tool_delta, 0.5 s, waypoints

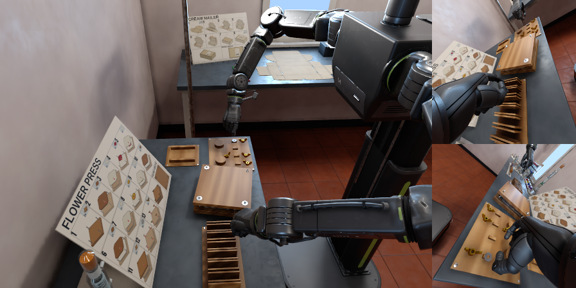R 74 673 946, 0 100 0, -22 0 -97, 17, tips 14 18 90, 14 60 92, 6 37 62, -8 34 55, -18 32 50. L 79 613 418, 0 100 0, 60 0 -80, 0, tips 28 -66 79, 24 -93 101, 4 -33 54, -8 -32 50, -18 -31 46. Base. Camera 736, 0 61 79, 100 0 0

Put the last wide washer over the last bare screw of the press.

R496489517500500499499t500499500m500500500r500500500l500501500 L499500501500500500500t500499500i500500500m500500500r500500500l500500501 B500500500
